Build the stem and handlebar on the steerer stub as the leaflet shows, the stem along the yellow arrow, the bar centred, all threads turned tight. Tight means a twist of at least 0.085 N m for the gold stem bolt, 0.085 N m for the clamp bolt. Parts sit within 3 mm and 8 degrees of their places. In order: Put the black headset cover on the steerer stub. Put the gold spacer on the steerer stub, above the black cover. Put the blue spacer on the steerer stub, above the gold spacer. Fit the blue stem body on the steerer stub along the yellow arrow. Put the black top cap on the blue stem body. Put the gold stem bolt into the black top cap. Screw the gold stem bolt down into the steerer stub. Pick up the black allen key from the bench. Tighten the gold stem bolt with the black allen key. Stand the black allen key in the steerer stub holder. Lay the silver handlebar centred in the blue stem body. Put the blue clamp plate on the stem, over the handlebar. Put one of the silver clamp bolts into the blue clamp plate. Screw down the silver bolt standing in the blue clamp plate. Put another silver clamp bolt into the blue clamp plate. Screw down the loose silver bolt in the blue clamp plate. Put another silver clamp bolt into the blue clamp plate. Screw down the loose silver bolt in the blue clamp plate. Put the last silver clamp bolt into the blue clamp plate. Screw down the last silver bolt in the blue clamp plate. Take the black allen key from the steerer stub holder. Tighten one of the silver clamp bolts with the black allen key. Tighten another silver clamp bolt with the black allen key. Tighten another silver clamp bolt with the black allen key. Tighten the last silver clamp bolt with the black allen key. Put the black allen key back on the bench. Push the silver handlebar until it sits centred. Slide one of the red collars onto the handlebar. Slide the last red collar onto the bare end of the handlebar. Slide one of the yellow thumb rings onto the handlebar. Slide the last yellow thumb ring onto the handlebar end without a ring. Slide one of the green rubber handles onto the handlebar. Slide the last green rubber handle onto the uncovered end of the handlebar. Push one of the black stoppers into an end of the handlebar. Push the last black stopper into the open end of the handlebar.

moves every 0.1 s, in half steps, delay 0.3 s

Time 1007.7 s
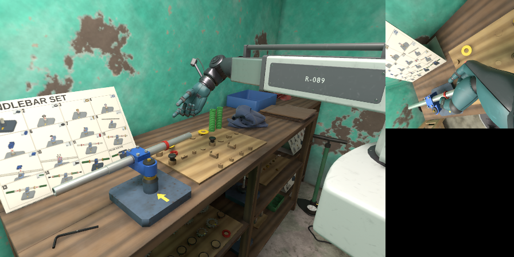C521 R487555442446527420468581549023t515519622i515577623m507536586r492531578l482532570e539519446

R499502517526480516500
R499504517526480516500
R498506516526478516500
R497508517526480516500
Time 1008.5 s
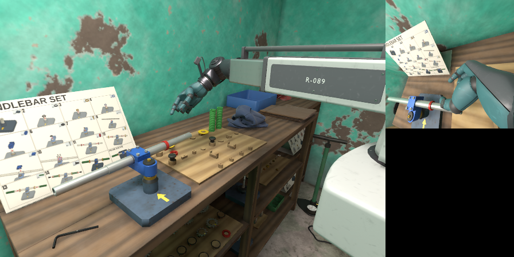C521 R486558448463549421433545559023t515519622i515577623m507536586r492531578l482532570e539522451

R498576527529482514500
R499586528529482514500
R499586528531482512500
R501586527531482512500
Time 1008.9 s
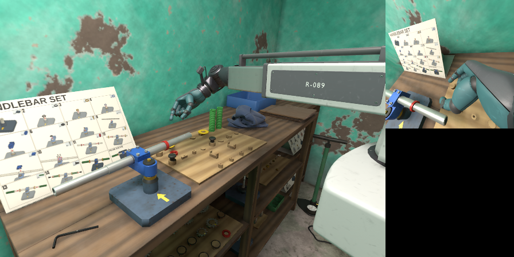C521 R486570453468561428421525556023t515519622i515577623m507536586r492531578l482532570e538531454

R498584524529484511500
R495574510521488508500
R492556494513494505500
R495528491
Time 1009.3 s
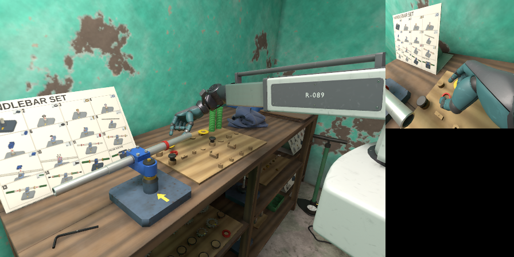C521 R486589459471573439412505547023t515519622i515577623m507536586r492531578l482532570e538547458

R499508499
hold
hold
R497508491
